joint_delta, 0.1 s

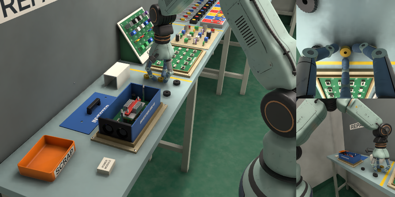R joints 35 29 92 9 50 -10, 416 -305 19, 0 0 -100, 86 -50 -1, 33, tips 0 -25 147, 21 12 146, -21 12 146. Torso joints 148. Base. Camera 48 700 613, 33 -77 -54, -92 -39 0

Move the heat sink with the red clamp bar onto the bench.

R501496499499505500500t500500500i501500500m501499500 B500500500
